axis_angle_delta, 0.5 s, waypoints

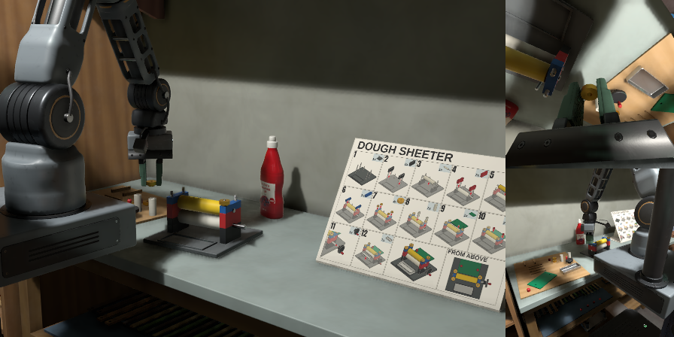R 372 76 127, 0 1 -100, -75 67 0, 21. Base. Camera -605 -1067 483, 74 64 -22, 66 -75 0

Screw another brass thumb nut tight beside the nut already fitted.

position: 6.8 -14.1 4.5; rotation: -0.02 0.00 1.00 29.6; gripper: 1.1
base: 0.0 0.0 0.0
